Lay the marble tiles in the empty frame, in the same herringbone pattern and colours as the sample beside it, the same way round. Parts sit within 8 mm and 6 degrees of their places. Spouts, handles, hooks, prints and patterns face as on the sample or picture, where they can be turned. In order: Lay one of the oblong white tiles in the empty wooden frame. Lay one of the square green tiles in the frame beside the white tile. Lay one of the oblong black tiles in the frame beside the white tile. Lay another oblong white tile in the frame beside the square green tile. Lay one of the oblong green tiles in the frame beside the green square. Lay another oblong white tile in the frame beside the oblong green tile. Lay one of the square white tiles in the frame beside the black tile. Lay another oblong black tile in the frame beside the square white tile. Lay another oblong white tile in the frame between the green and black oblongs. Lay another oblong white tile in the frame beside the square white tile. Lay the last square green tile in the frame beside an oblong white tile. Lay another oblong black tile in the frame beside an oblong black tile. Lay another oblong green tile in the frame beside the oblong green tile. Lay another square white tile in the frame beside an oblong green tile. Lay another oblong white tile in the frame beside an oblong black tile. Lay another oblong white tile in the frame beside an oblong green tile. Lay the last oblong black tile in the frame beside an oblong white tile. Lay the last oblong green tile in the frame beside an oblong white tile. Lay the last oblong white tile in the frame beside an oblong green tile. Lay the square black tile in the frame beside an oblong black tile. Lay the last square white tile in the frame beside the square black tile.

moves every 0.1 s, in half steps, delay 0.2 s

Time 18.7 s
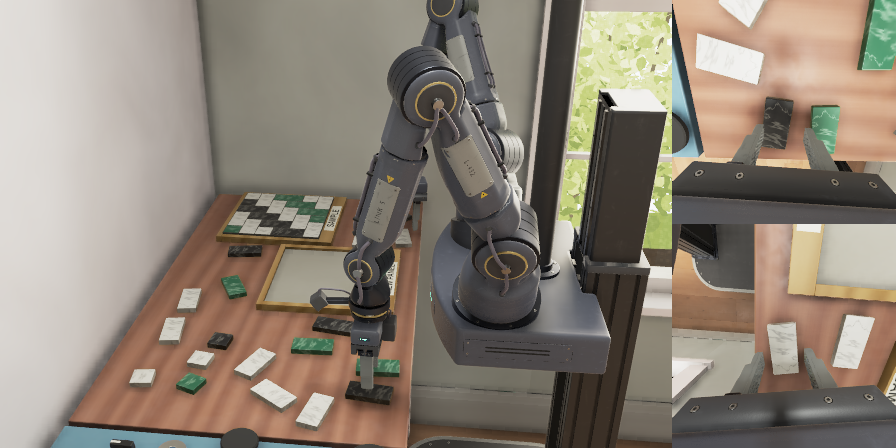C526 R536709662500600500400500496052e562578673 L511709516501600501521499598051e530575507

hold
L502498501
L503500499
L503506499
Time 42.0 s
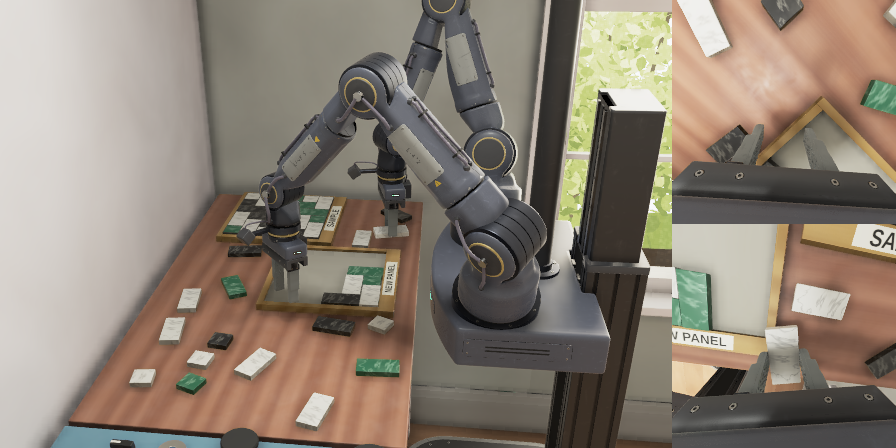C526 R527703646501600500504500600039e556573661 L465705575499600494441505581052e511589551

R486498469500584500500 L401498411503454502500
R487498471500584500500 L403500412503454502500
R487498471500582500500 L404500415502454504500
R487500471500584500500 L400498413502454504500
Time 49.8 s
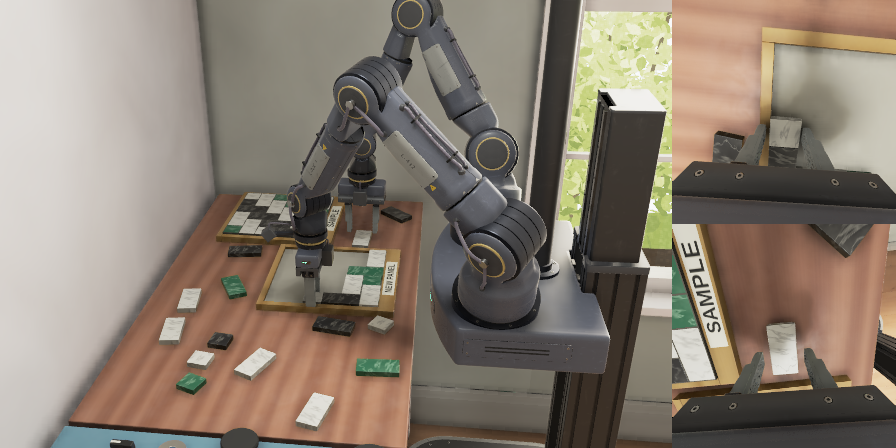C526 R512710661500600500599500483052e542579660 L484713589500600500513500599046e512589554

L523470458500508500500
L539484423500516500500
L551502398500522500500
L548512403500520500500
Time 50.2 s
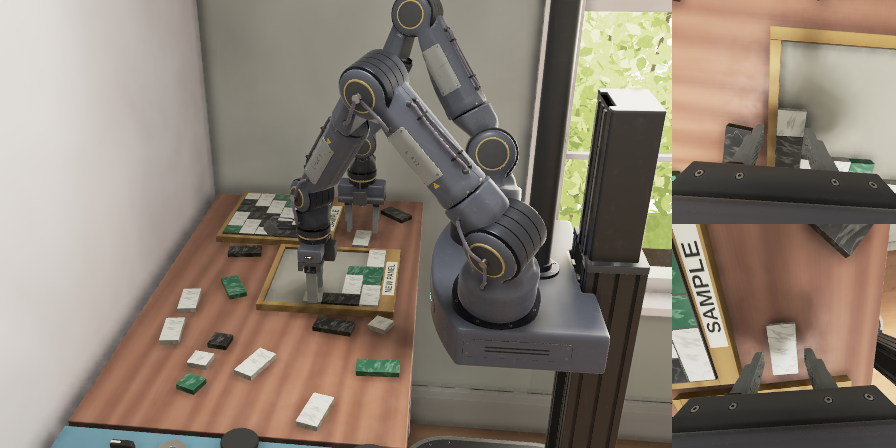C526 R512710661500600500599500483052e542579660 L486707584500600500517500599051e516583547

L533512436500512500500
L517508468
L506504490498502499500
hold
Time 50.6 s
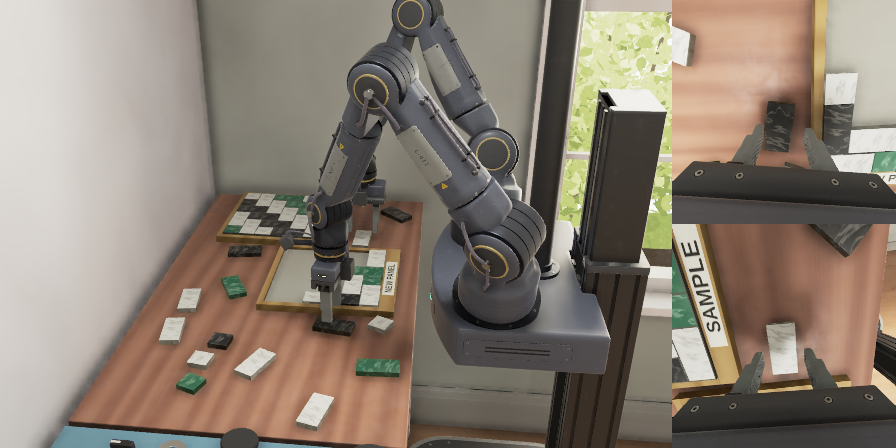C526 R512710661500600500599500483052e542579660 L495709567500600501529499596051e517581539

hold
L501508498
L501518498
L501522498
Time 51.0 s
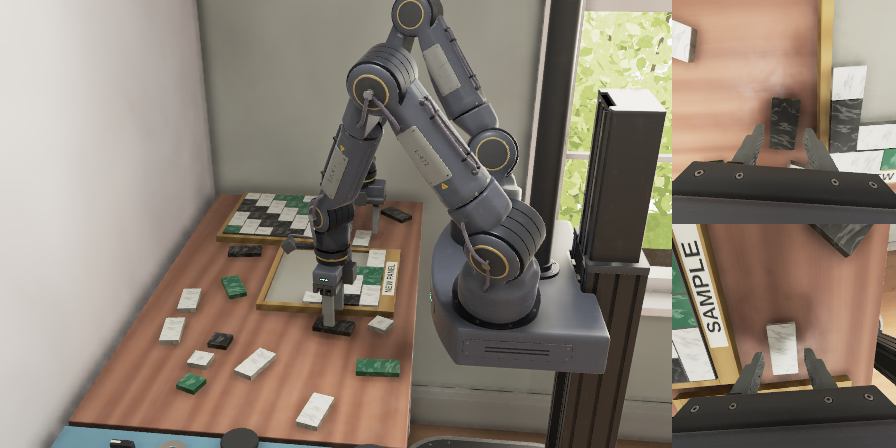C526 R512710661500600500599500483052e542579660 L495710567500600500529500596051e517581540

L501522498
L501516498
L503508499502500501479
L502502501
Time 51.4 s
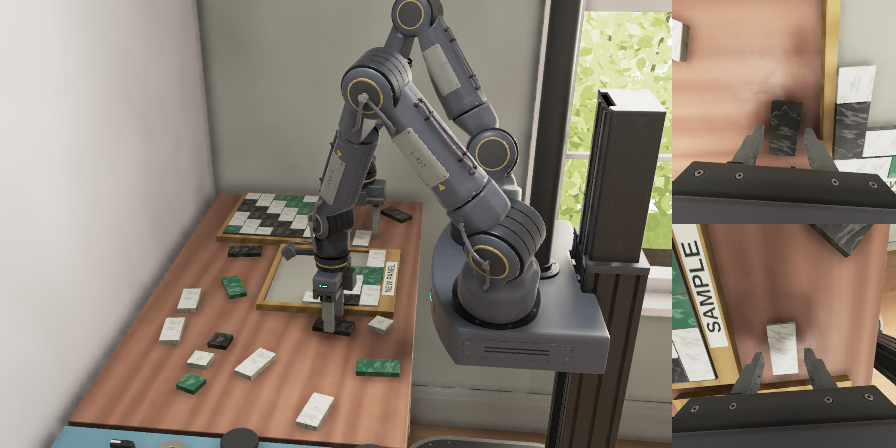C526 R512710661500600500599500483052e542579660 L495714567500600500529500596051e514583542

hold
hold
hold
hold
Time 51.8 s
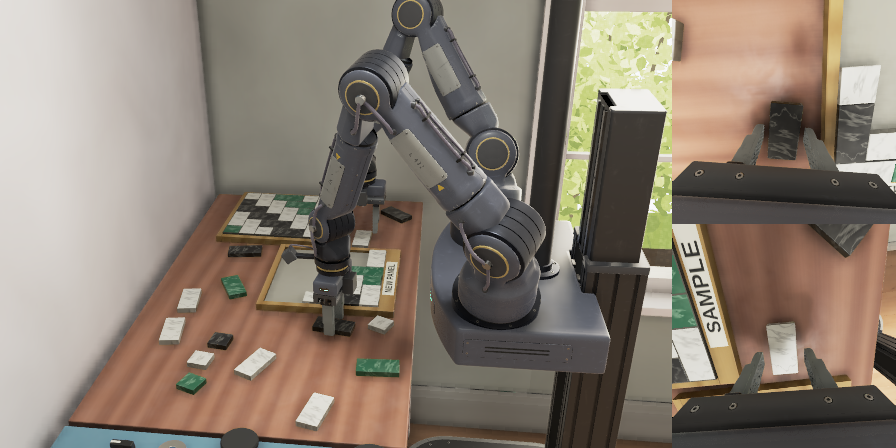C526 R512710661500600500599500483052e542579660 L495715567500600501529499596040e514584543

L501496498
L501482498
L503464499499502502500
L502452504499510502500
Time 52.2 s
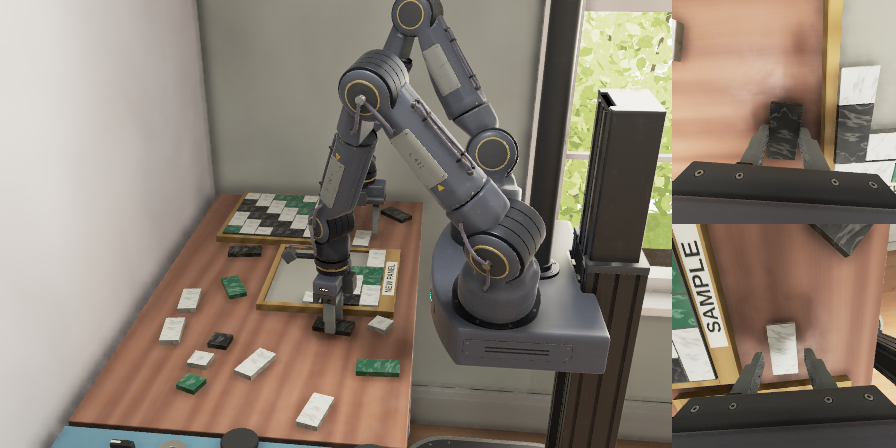C526 R512710661500600500599500483052e542579660 L495715567500600501529499596039e514584543

L500450507498522499500
L497460512498538499500
L496474519498554499500
L496486526497570501500
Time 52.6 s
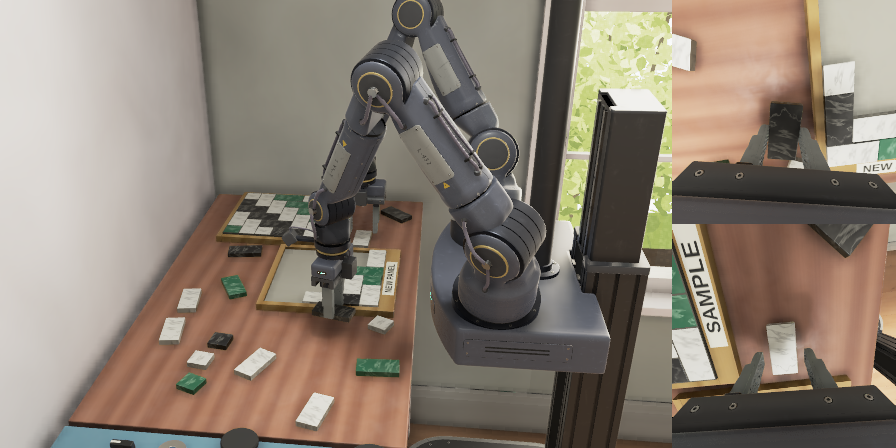C526 R512710661500600500599500483052e542579660 L494706568500600500539500592039e519579538

L496492530497578498500
L498496531497582498500
L496498530498582499500
L496500530498584499500
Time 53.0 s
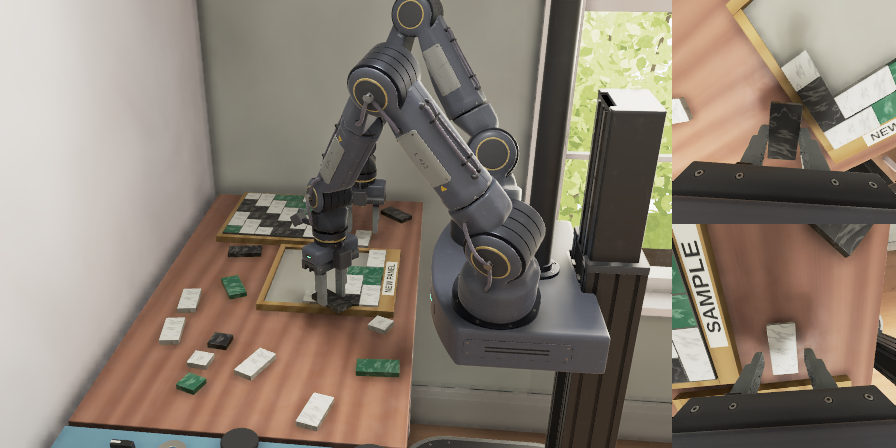C526 R512710661500600500599500483052e542579660 L493703574500600497582501557039e516581536

L496498530497582498500
L496498530495582497500
L496498530498582496500
L496498530498582496500
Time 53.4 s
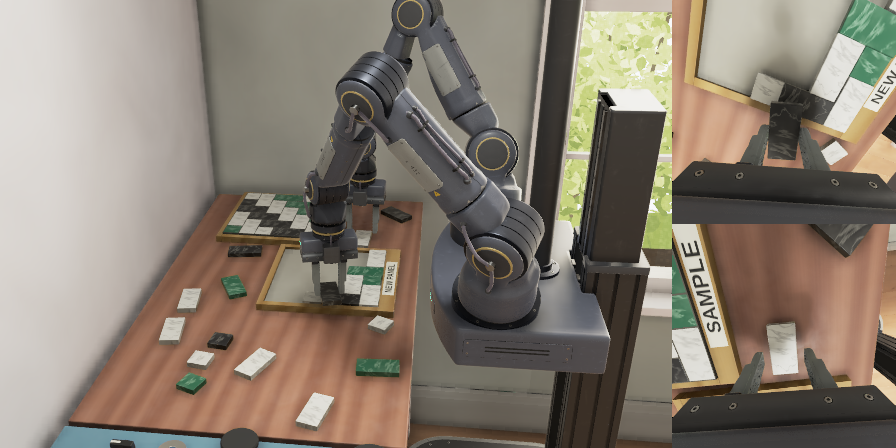C526 R512710661500600500599500483052e542579660 L492703581500600495600501501039e512585536

L494498529498582496500
L496500530496582495500
L496500530497582493500
L496500530497582493500
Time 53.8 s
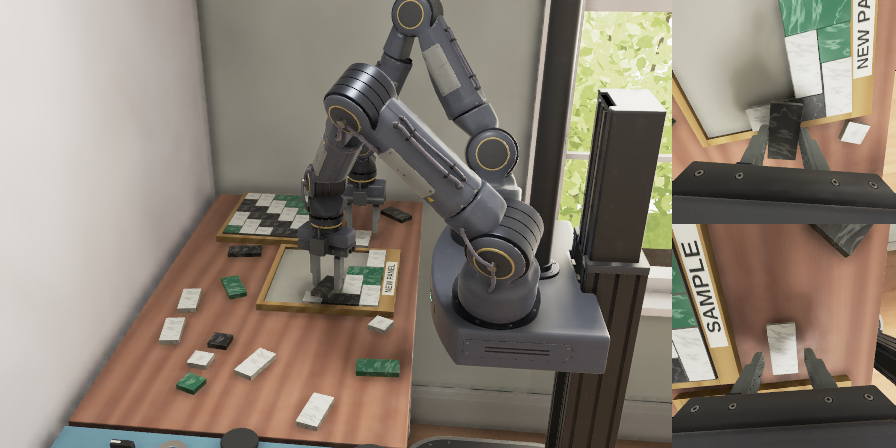C526 R512710661500600500599500483052e542579660 L491703587499600493584497446039e507589537

L496498530497584493500
L496500530497582493500
L496504530497582493500
L496510526497574493500e474538512
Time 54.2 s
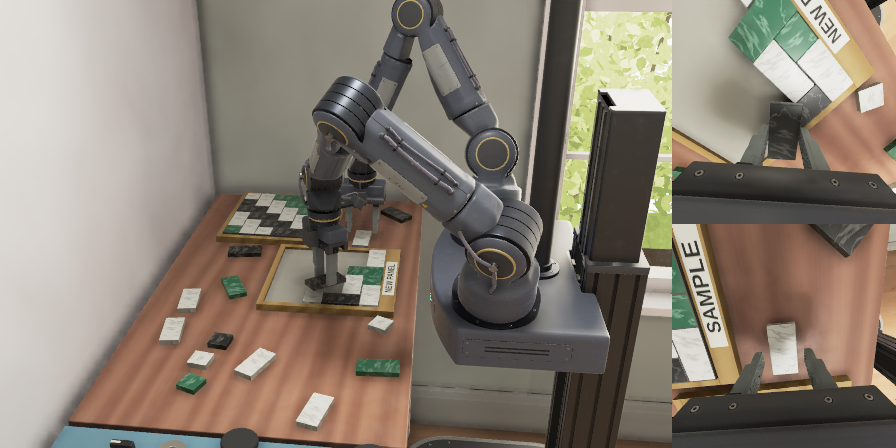C526 R512710661500600500599500483052e542579660 L490703593499600491546492411039e503594539

L498512522496564495500
L497514517498548496500
L500512512499532497500
L502506504499516497500
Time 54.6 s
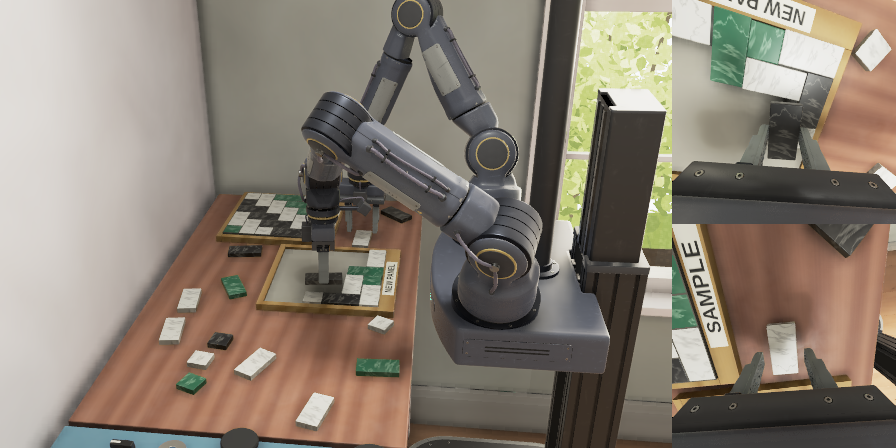C526 R512710661500600500599500483052e542578660 L489705598499599489498489401039e499601541

L500500500500506500500
L501498498
hold
R501500498
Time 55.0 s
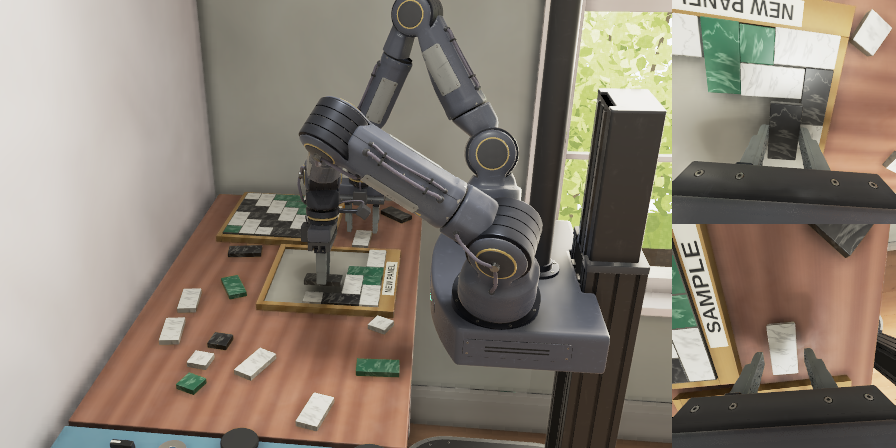C526 R512710661500600500599500483052e542579660 L489707600499599488487488402039e497603543

R501508498 L501506498
R501516498 L501512498
R500522500 L501520498
R501520498 L503520499
R501514498 L505516496
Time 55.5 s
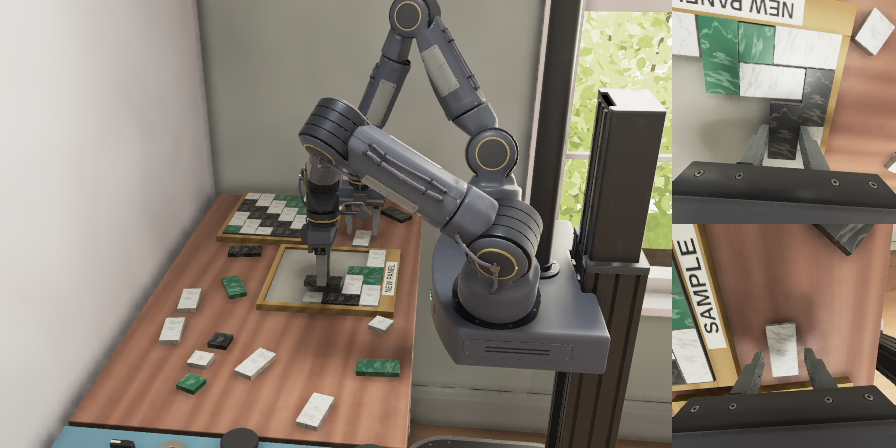C526 R512712661500600500599500483052e539580660 L489709599499599488487488402039e497604544

R501508498502500501479 L506510494500500500510
L504504493500500500508
L502500497
hold
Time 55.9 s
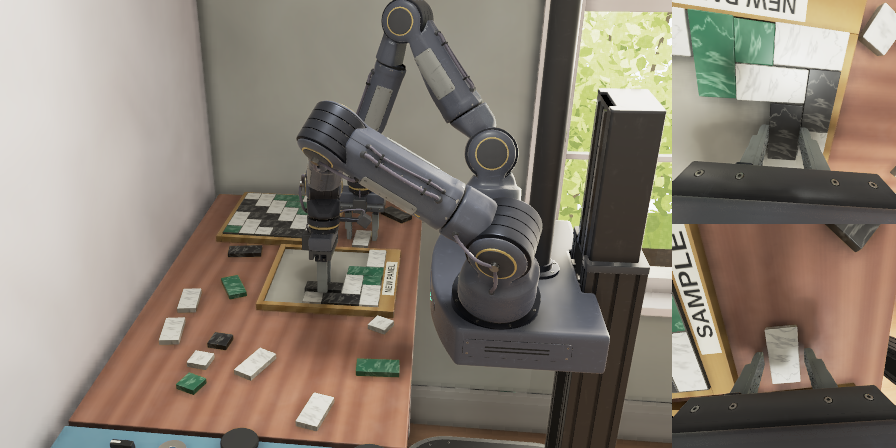C526 R511715661500600500599500483052e536582659 L489712599499599488487488402039e496605544

hold
hold
R503496499
R503480499 L501498494
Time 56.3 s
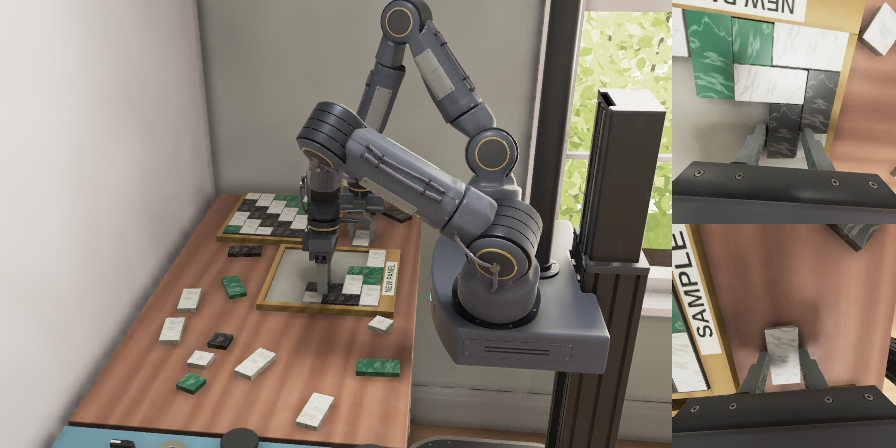C526 R511715661500600501599500483039e536582659 L489712599499599488487488402047e496605544

R502464497 L502498489
R498452487e544474500 L502490492
R494450478498498499500e540476496 L499482497500498500505
R489458463499498497500e523482485 L494472487502492501500
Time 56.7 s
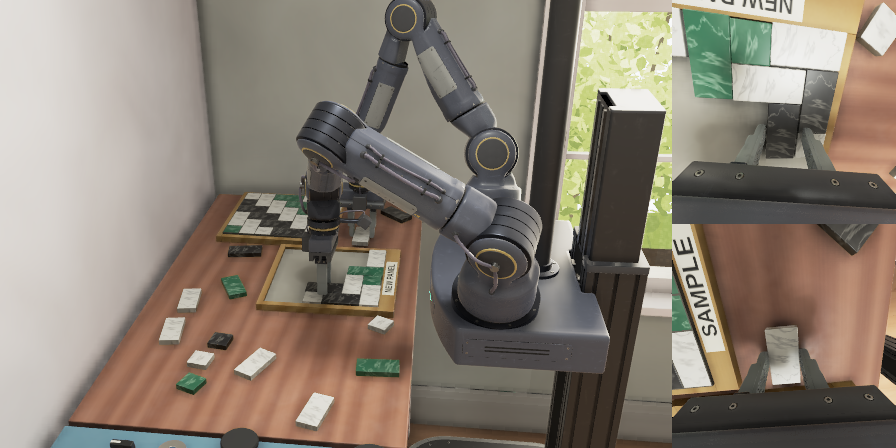C526 R512712661500600501599500483039e540580659 L489712598499599488487488402047e496605543

R483472446499498497500 L485468470503484502500
R480486432500500496500 L474472443503470502500
R478492427499500495500 L464482420504458505500
R477496421499498495500 L452490397504448505500
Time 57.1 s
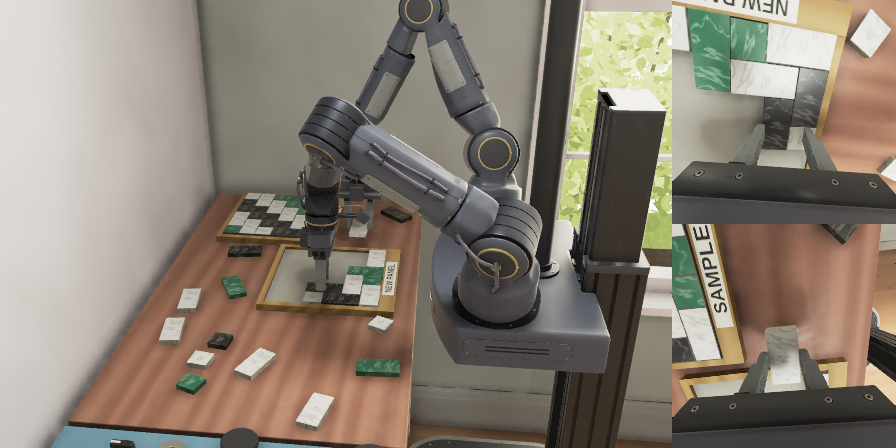C526 R509704654501600500599499484039e545576656 L488707595499599489493489401052e498602539

R477498421499498495500 L446494384507440504500
R477498421500498496500 L441498379507438504500
R476498423500498496500 L442500382507438504500
R477500421498498496500 L443502380506436501500
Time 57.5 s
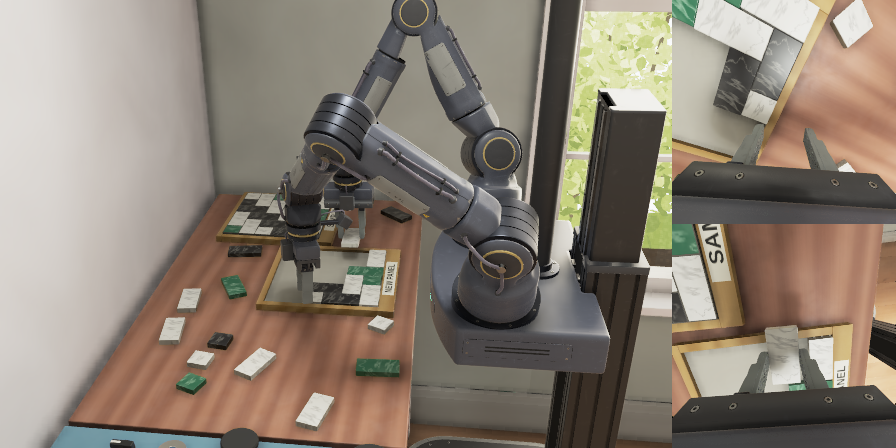C526 R504703637506600500599494485039e537577646 L477705573499600494533494406052e502596520

R478506424498498496500 L444506383506438501500
R478510431498498496500 L448512392506444501500
R480512439 L454516405503450502500
R486512457499500497500 L466518431502464501500
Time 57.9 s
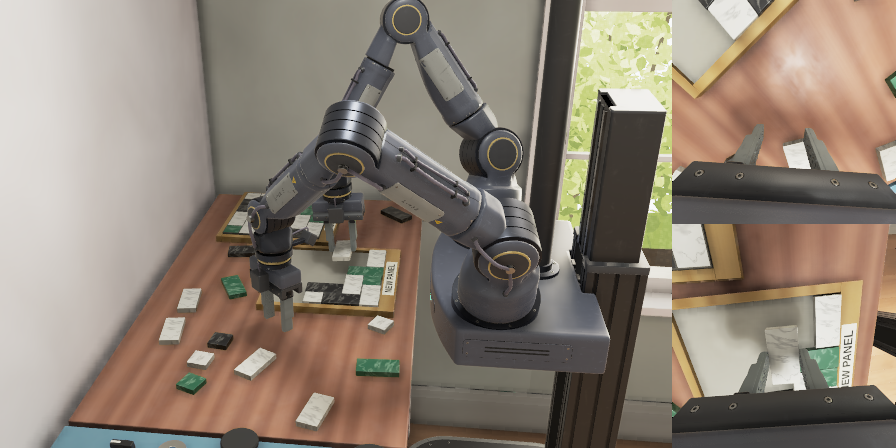C526 R499704622509600499599491487039e531579638 L465706550500600498570498428052e505596506

R494512471 L482514457502476501500
R498506487 L491508480
L499502495500496500500
R502498501
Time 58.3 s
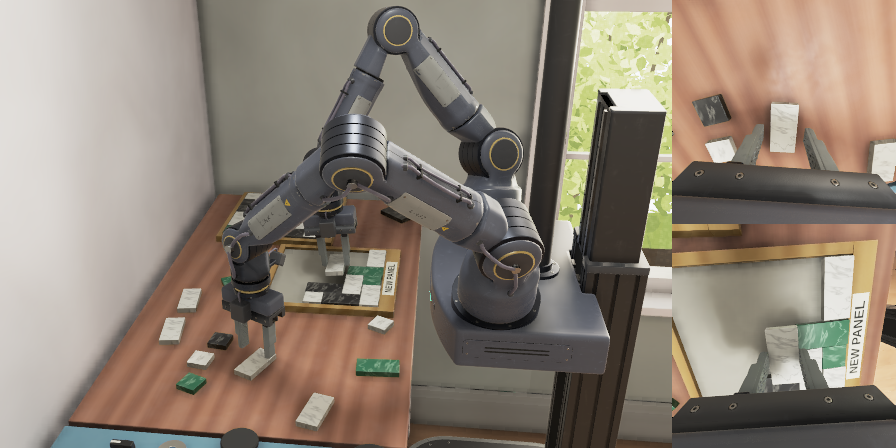C526 R496706614511599499599489487039e527582634 L458709537500600500584500446052e505598502

L502498501
hold
hold
R501498503
R500498504 L502498504
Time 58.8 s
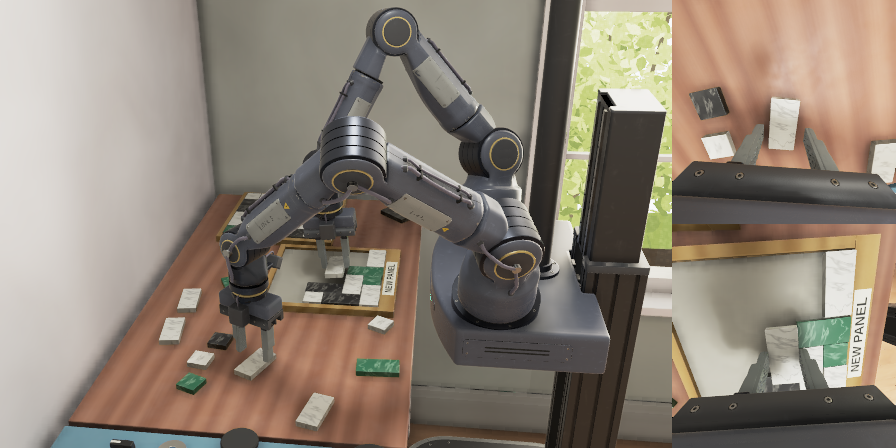C526 R496707613511599499599489487039e527582633 L458710536500600500585500447052e505598502

hold
hold
hold
R504506500499500497500e490510506 L502506501
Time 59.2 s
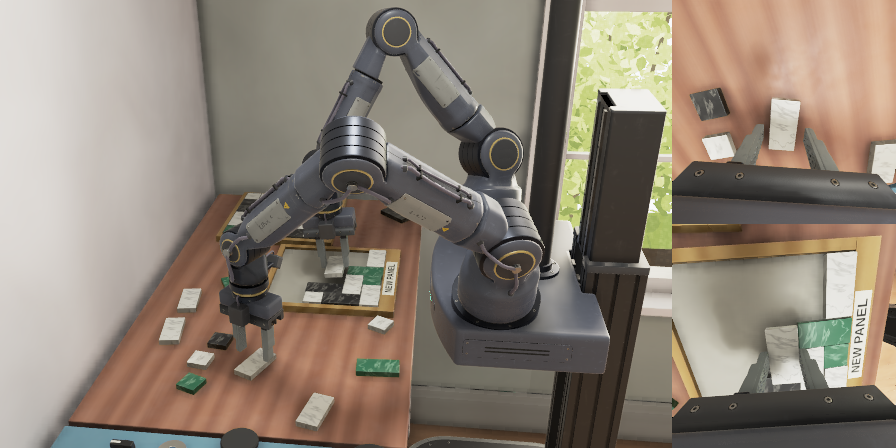C526 R495707613511599499599489487039e527582633 L458710537500600500585500447052e505598502

R504514500e484514504 L500516500
R502520501501500498500e482518499 L500522500e489518496
R501520498 L502520501
R505518499 L504516500
R507510497500500500510 L503508499500502500479
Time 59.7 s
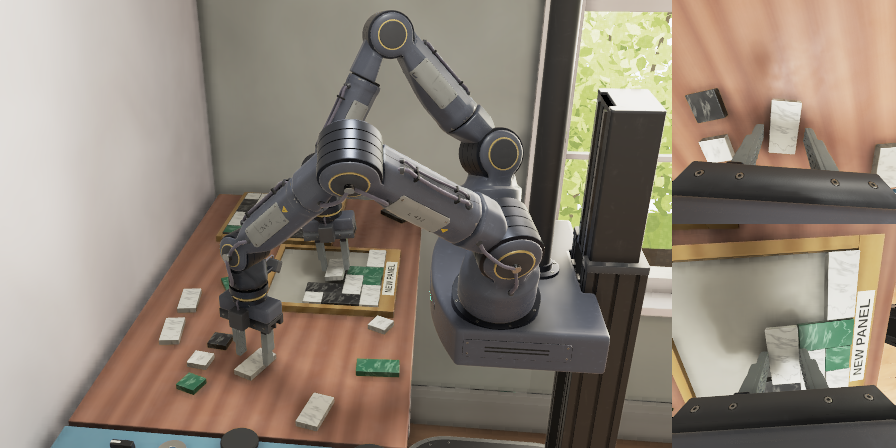C526 R496710613513599499598487487039e524585633 L458713537500600500585500447052e503601502

R505504499500500500508
hold
hold
hold
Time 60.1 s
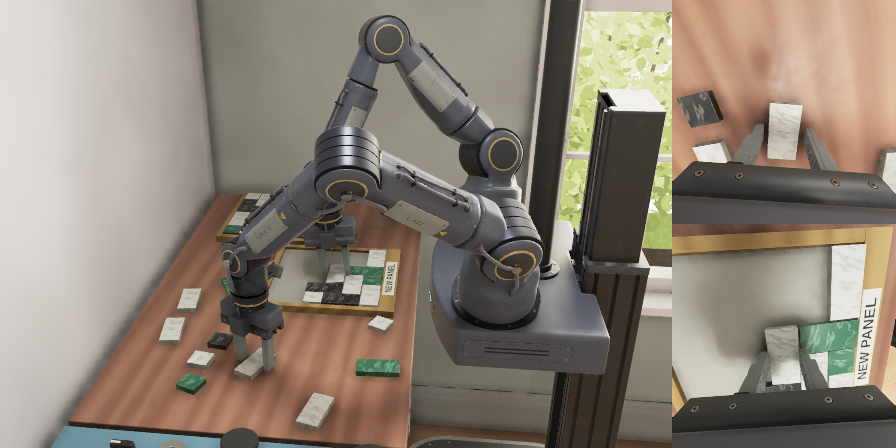C526 R496712613513599499598487487039e523586633 L458715537500600500585500447052e502601502

hold
L502496501
R507498500 L502482501
R510498499 L501464503502498501490
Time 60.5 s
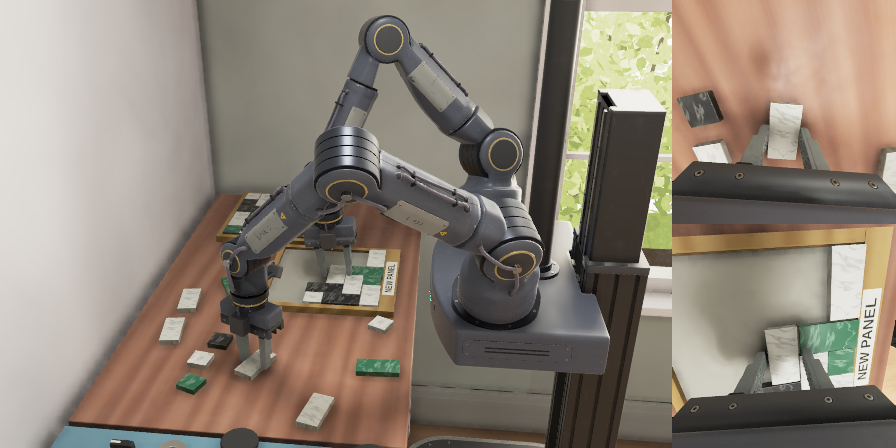C526 R496712613513599499598487487047e523586633 L458715537500600500585500447039e502601502

R507490500 L506452510
R499482502500498500505 L508450521500496500500
R489472507497490501500 L510458541498492499500
R476468516496480502500 L516474556498488496500
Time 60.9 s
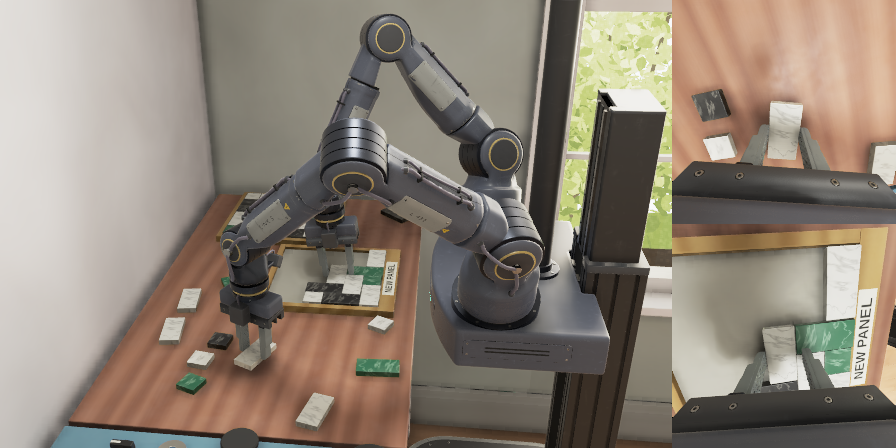C526 R497711613513599499598487487047e524585633 L458708538500600501585501447039e505598501

R458474528496464502500 L519484570499486495500
R443482538495450504500 L521492578500484496500
R426490547494434506500 L521496582500484496500
R417494553494426506500 L523498583498484496500
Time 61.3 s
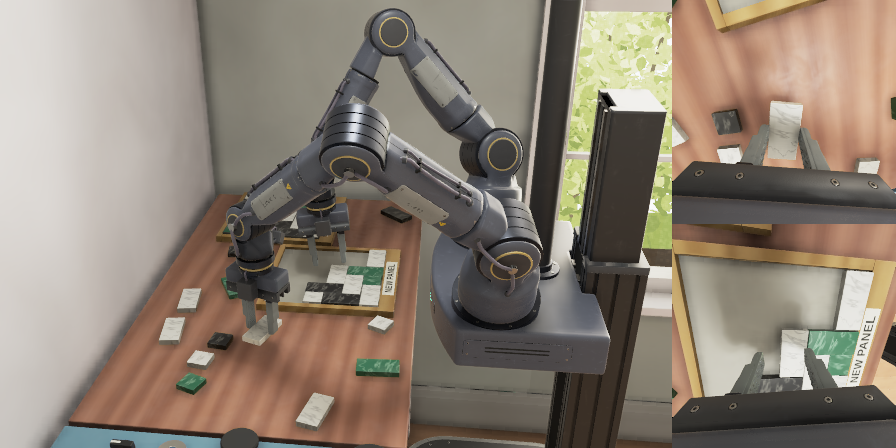C526 R489705618511599499599489511052e525584639 L462703552503600500590497456039e505595510

R411498556494420506500 L522498585498482496500
R410500558494420506500 L523498586500482496500
R410500558494420506500 L523498583500482496500
R411500556496420507500 L523498583499484497500
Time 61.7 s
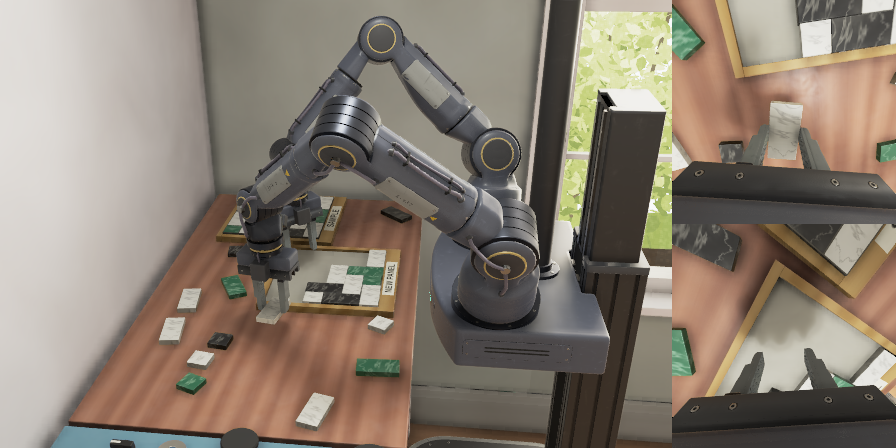C526 R473705627508600500583493555052e521590647 L465703566505600499594495466039e502595518

R413502556498422508500 L522502580498484496500
R415506554498422508500 L521504578498484496500
R419512550499428506500 L520508572499484495500
R433518542500438504500e471566522 L517512561499488497500
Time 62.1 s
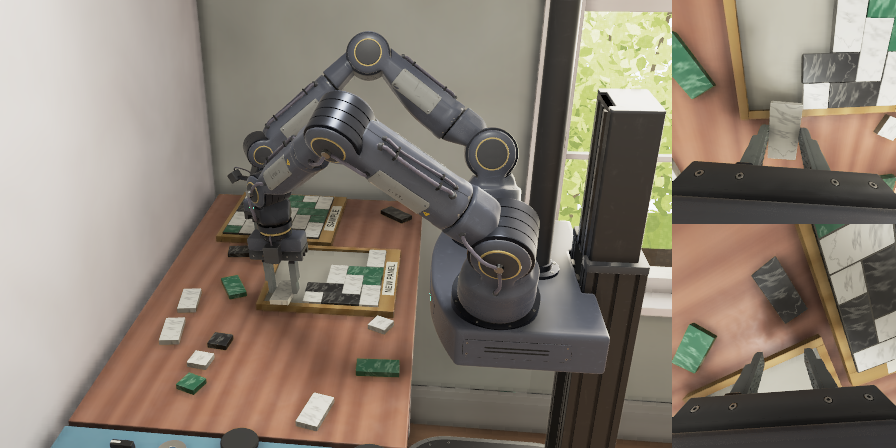C526 R455705639504600500541498591052e516600655 L470703583509600499597491478039e500597530

R452518530500454504500 L515514546499490497500
R467514520500468504500 L510512529
R484506507501484503500 L506504513500496500500
L502500504
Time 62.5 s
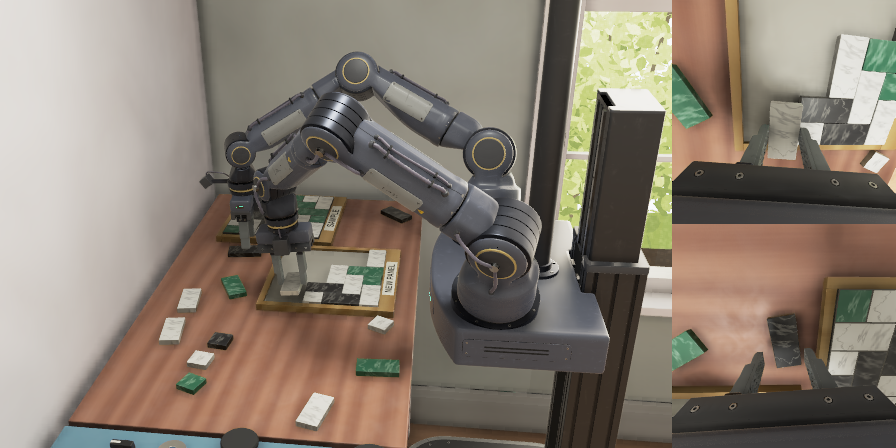C526 R441709648500600500501500600052e510614661 L473706596511599498598489487039e498601542

R501498498
hold
hold
hold
R504498498 L502498497
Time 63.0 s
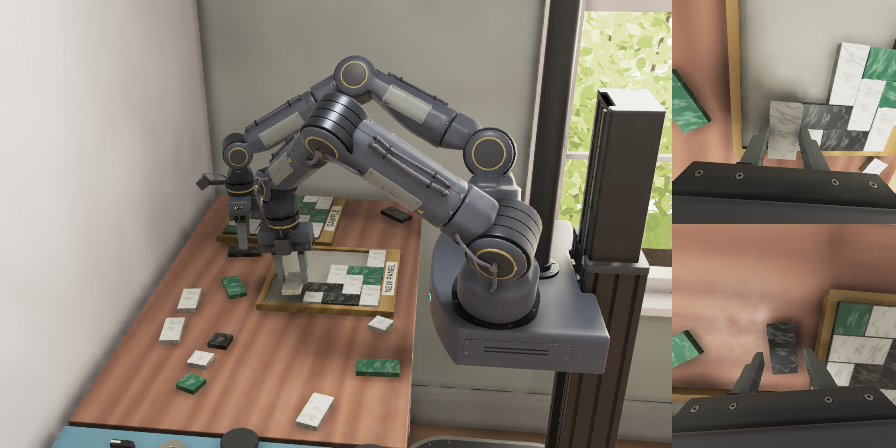C526 R440710648500600500499500600052e509615660 L473707597511599499599489487039e498602542

R503496495
hold
hold
hold
L503504499501502503500
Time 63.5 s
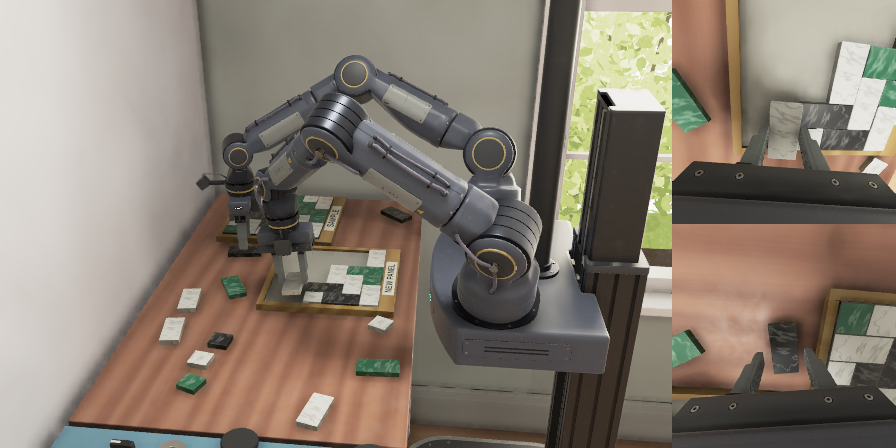C526 R441709648500600500499500600052e509614660 L473707596511599499599489487039e498601542

L503512499500502504500
L503518499
L501520498
L503516495
L504512493502500501510
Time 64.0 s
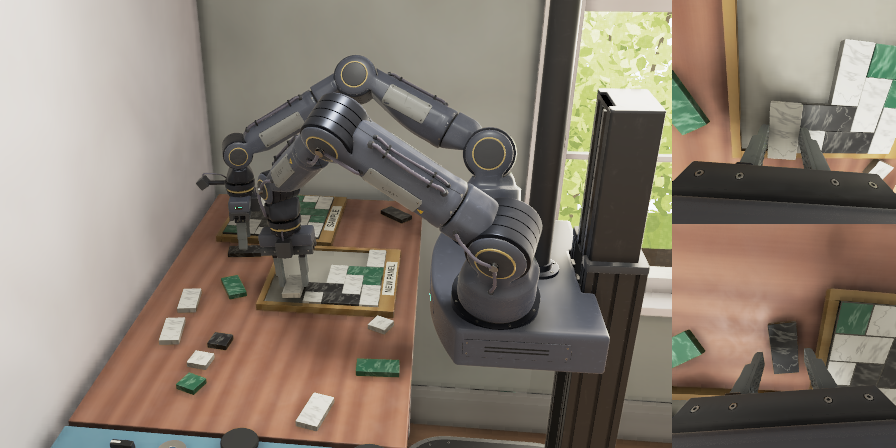C526 R441709648500600500499500600052e509614660 L473709596509600498599491487039e498602543

L505504496502500501508
L502500497
hold
hold
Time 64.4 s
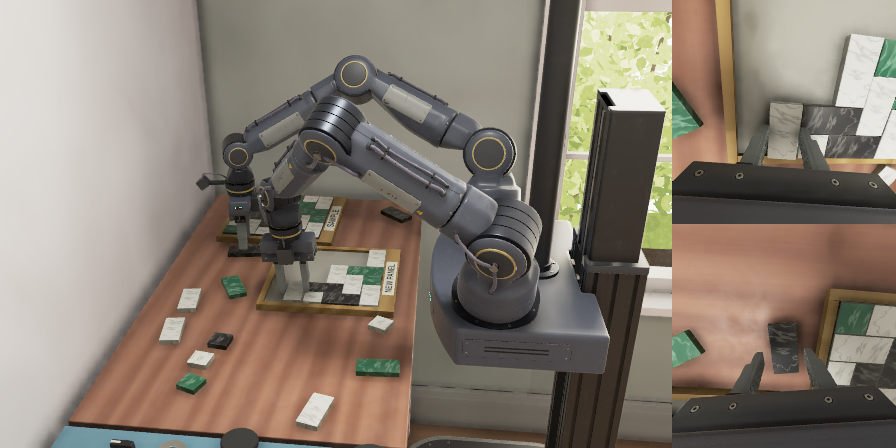C526 R441709648500600500499500600052e509614660 L474712596509600499599491487039e497603543

hold
L503498499
L507498500
L511498497
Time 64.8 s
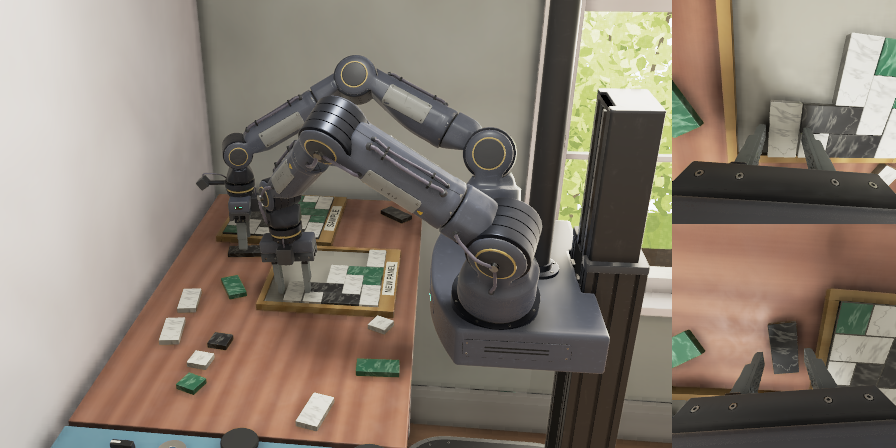C526 R441709648500600500499500600052e509614660 L474712596509600499599491487047e497603543

L508490498
L499480497500498500505
L489472487500492500500
L482470468499486502500
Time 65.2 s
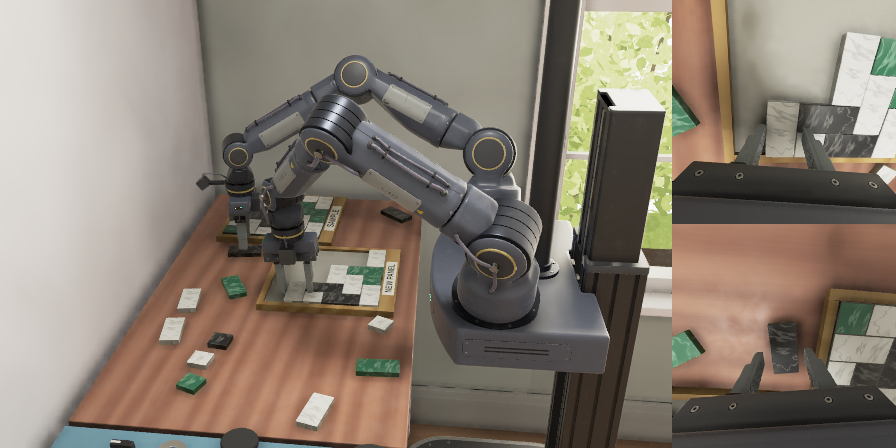C526 R441709648500600500499500600052e509614660 L475711595509600499599491487047e498602543

L469474442498474503500
L456482421498464503500
L441490400498454503500
L435496387496446502500e498500441
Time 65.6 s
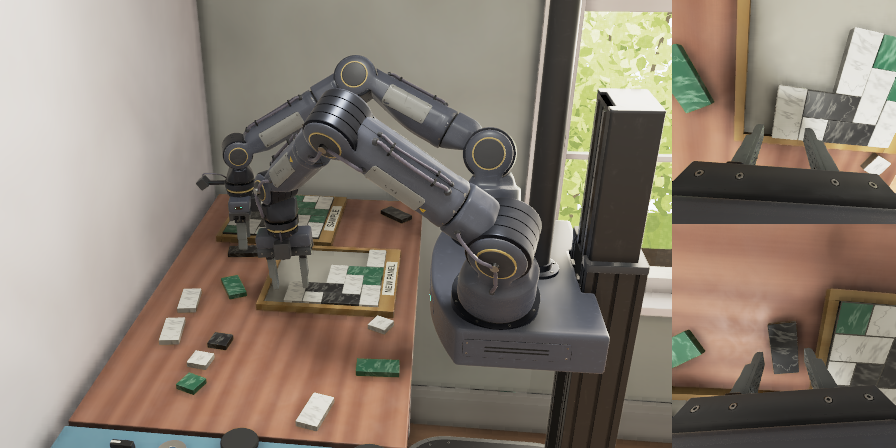C526 R441709648500600500499500600052e509614660 L470705588507600499600493500052e500598536

L431498380495444504500e497504442
L431498380497444505500
L430498379499444506500
L432500383499444506500
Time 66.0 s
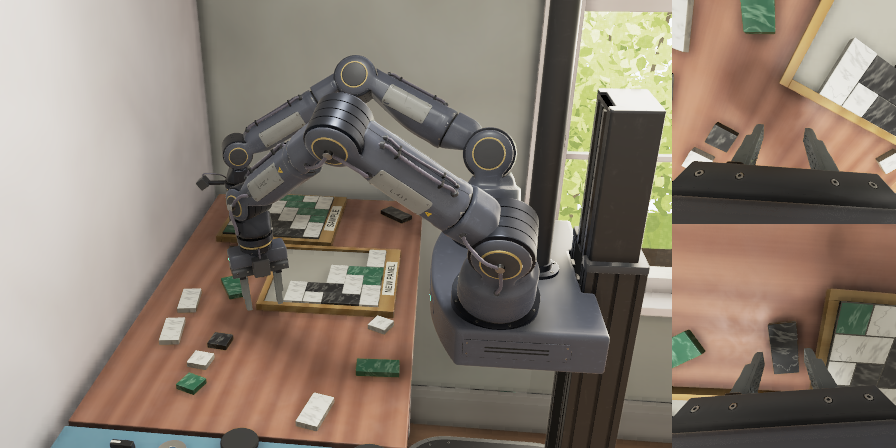C526 R441709648500600500499500600052e509614660 L458705568506600499595495532052e500597527

L431502380497444505500
L435506387498446503500
L438512393500448504500
L448516411500458504500
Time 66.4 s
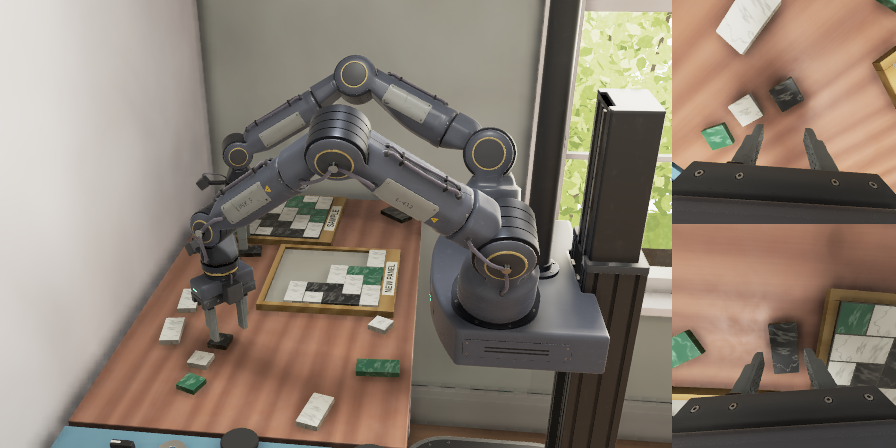C526 R441709648500600500499500600052e509614660 L441705541502600500571499570052e498601515

L462516431500468504500
L475514455499478502500
L488508477
L497502493499496502500
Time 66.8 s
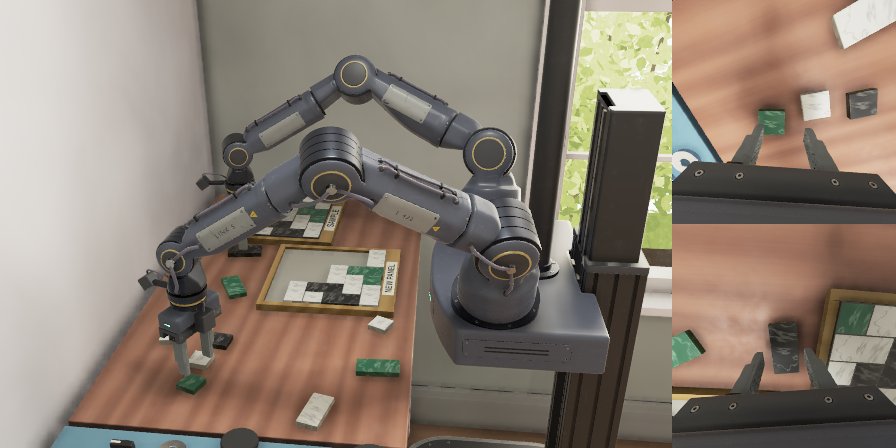C526 R441709648500600500499500600052e509614660 L432708525500600500551500586052e496606511

hold
hold
hold
hold
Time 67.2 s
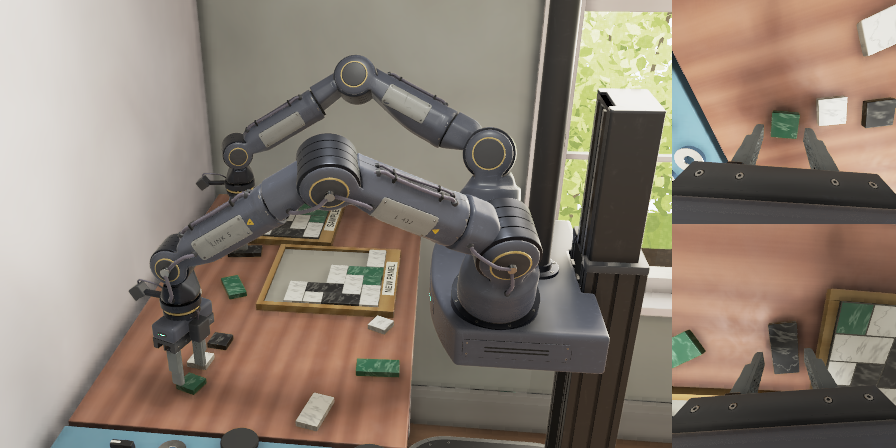C526 R441709648500600500499500600052e509614660 L430709522500600500546500589052e496608511

hold
L501498503
hold
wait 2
L504508500
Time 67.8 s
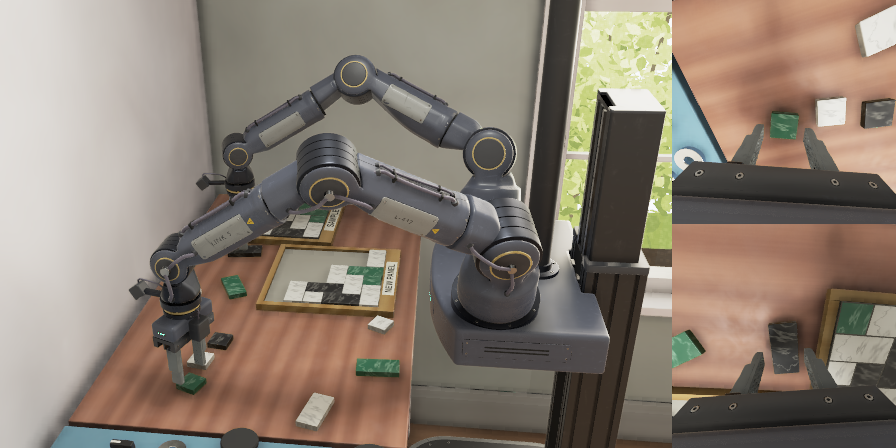C526 R441709648500600500499500600052e509614660 L430709523500600500546500589052e495608511

L504518500501500498500
L503524499
L501522498
L503516499
L503508499500500500479
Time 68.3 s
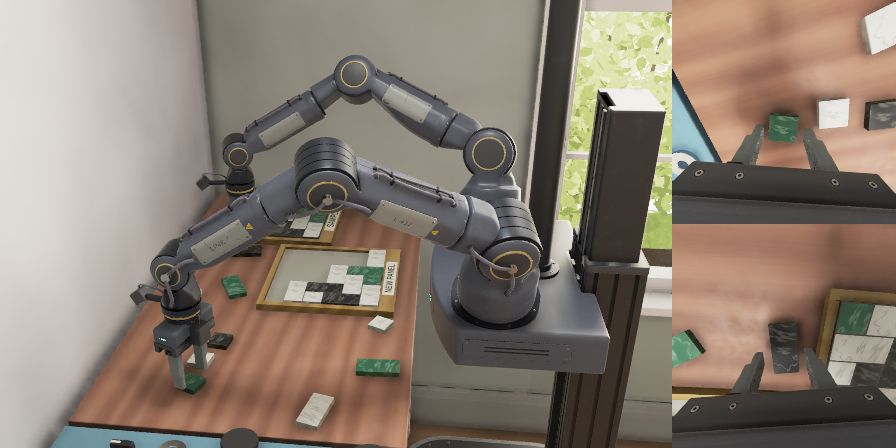C526 R441709648500600500499500600052e509614660 L430713523500600500547500589052e494610511

hold
hold
hold
hold
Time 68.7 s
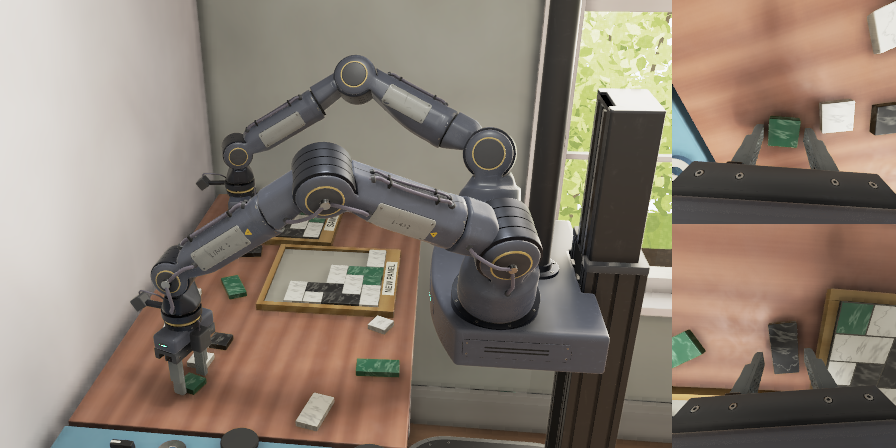C526 R441709648500600500499500600052e509614660 L430715522501600500547500588052e494611511

hold
L503496499
L503480499499500502490
L503464502500502500500
L508452514500508500500
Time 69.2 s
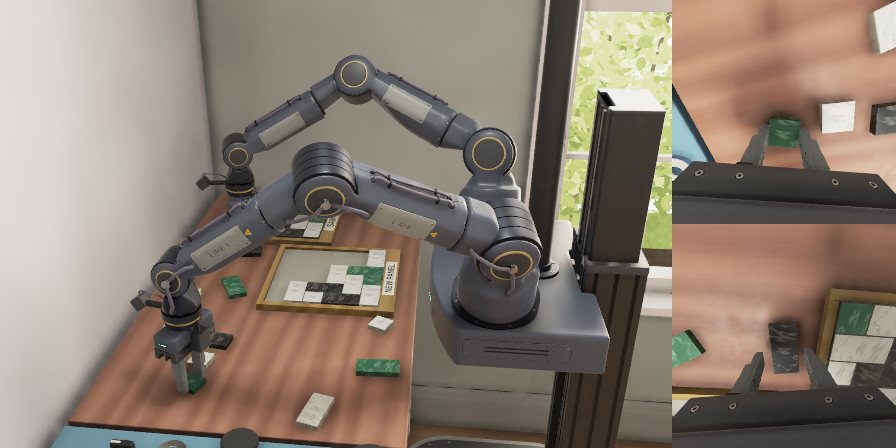C526 R441709648500600500499500600052e509614660 L430715522501600500547499589038e494611511

L515450530501514498500
L526460555501526498500
L537472575500538496500
L546486595500546496500
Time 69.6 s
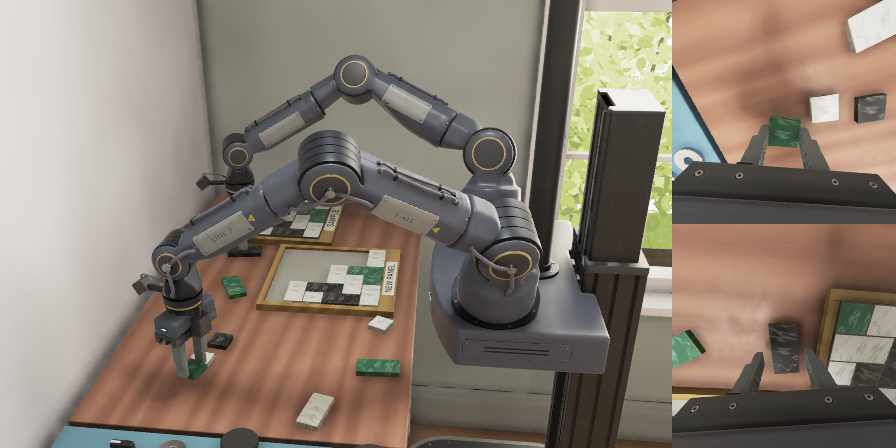C526 R441709648500600500499500600052e509614660 L431707525500600500551499586038e496606512

L551492607500552496500
L554496613501556494500
L552498612501556494500
L554498613503556495500
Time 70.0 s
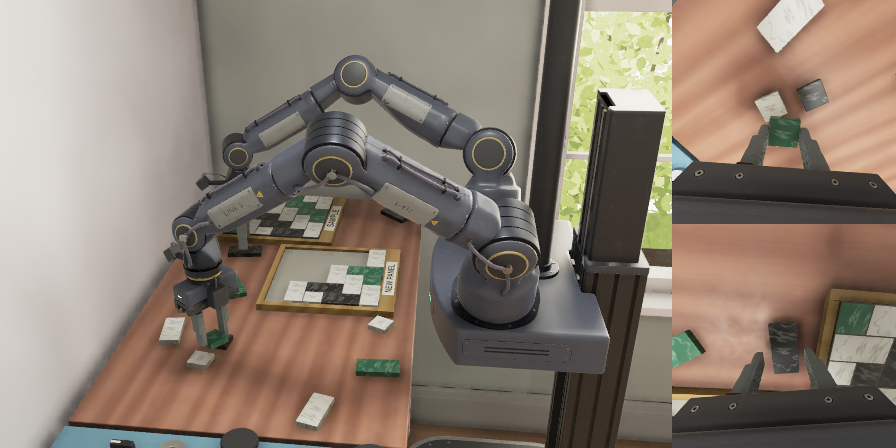C526 R441709648500600500499500600052e509614660 L441703546504600500578497563038e498600520

L553498611503554495500
L555502612504554493500
L554506609504554493500
L547510600506550494500
